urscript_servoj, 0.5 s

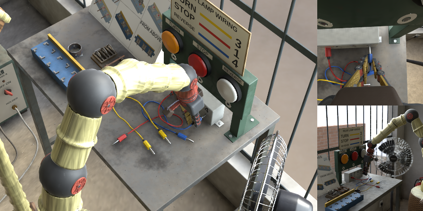R joints -19 16 7 109 -3 35 12, 590 182 908, 23 4 -97, 16 -99 -1, 15. Torso joints 88. Camera -31 -650 2345, 30 52 -80, 86 -51 0
servoj([-0.3279, 0.2729, 0.1182, 1.9088, -0.0568, 0.6068, 0.2104])
rq_move(227)
set_torso([0.088])

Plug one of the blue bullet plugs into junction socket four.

servoj([-0.3227, 0.3167, 0.1117, 1.8520, -0.0617, 0.6171, 0.2078])
rq_move(255)
